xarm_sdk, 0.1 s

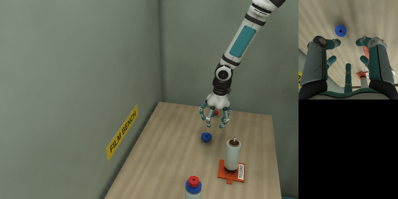R 487 -189 968, 9 -3 -100, 16 99 -2, 73, tips 0 -44 146, 43 -14 147, 27 36 147, -26 37 147, -42 -14 146. Base. Camera 831 764 1675, -4 -86 -51, -99 9 -6
arm.set_servo_cartesian([486.8, -189.0, 968.3, -179.0, 5.4, 171.1])
arm.set_gripper_position(395)
arm.move_thumb(0.0, -44.4, 146.3)
arm.move_index(42.6, -13.5, 146.8)
arm.move_middle(26.5, 36.2, 146.8)
arm.move_ring(-26.0, 36.6, 147.0)
arm.move_little(-42.3, -14.0, 146.3)
base.move(0.0, 0.0, 0.0)

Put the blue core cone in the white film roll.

arm.set_servo_cartesian([494.3, -221.9, 929.9, -179.1, 2.7, 175.9])
arm.set_gripper_position(394)
arm.move_thumb(0.0, -44.5, 146.3)
arm.move_index(42.8, -13.5, 146.7)
arm.move_middle(26.7, 36.2, 146.7)
arm.move_ring(-26.0, 36.7, 146.9)
arm.move_little(-42.4, -14.2, 146.3)
base.move(-0.1, 0.0, 0.0)
